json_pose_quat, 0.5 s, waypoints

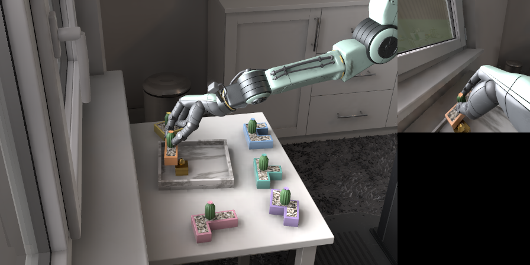R 674 -11 103, 62 22 -75, 34 -94 0, 7, tips 19 38 148, 21 75 150, 8 54 76, -13 52 67. Base. Camera 819 1171 851, -15 -84 -53, -98 18 0
{"arm": {"position": [0.674, -0.011, 0.103], "rotation": [0.059, -0.923, -0.160, -0.346], "gripper": 0.007, "thumb": [0.019, 0.038, 0.148], "index": [0.021, 0.075, 0.150], "middle": [0.008, 0.054, 0.076], "ring": [-0.013, 0.052, 0.067]}, "base": [0.000, 0.000, 0.000]}

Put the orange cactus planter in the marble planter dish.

{"arm": {"position": [0.680, -0.010, 0.103], "rotation": [0.063, -0.923, -0.158, -0.346], "gripper": 0.000, "thumb": [0.020, 0.046, 0.146], "index": [0.022, 0.067, 0.147]}}
